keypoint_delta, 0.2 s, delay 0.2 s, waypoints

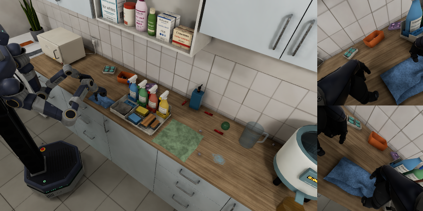R -403 1130 1220, -4 100 -6, 58 7 81, 37, tips 15 11 124, 15 83 125, 6 44 74, -10 40 66, -22 39 60. L -518 1115 1343, 18 98 -11, -58 1 -82, 37, tips 15 -11 124, 15 -82 125, 7 -44 74, -10 -41 66, -21 -39 60. Base. Camera 1197, 5 70 72, 100 -7 0

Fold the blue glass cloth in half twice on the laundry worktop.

R493526502514505520502497504t500506500i500491500m500500500r500500500l500500500 L501500501499500498499501498t500500500i500500500m500500500r500500500l500500500 B500501500
